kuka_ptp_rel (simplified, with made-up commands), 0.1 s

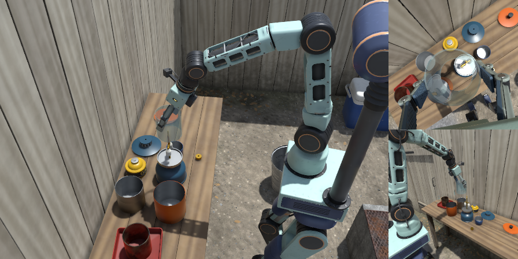R joints 13 6 24 110 -16 43 -149, 533 45 373, 40 -7 -91, -19 -98 0, 94. Torso joints 418. Base. Camera 147 981 1236, 22 -71 -67, -96 -29 -1

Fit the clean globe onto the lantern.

PTP_REL {A1 0.60, A2 1.03, A3 -0.70, A4 -0.81, A5 -0.30, A6 -0.11, A7 -0.02}
GRIP(89.6)
